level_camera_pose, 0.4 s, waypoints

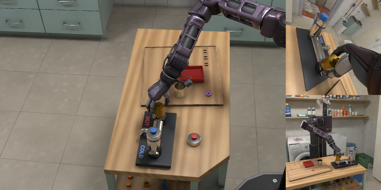R -6 1213 1114, 1 100 0, -86 1 -51, 50, tips 13 8 104, 20 71 106, 5 71 105, -9 34 55, -18 33 50. Base. Camera 1319, -4 72 70, 100 6 0
R498803528501600500414501449050t500500500i500500500m500500500r500500500l500500500 B500500500

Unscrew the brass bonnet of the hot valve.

R498803528500600500406500534050t500499500
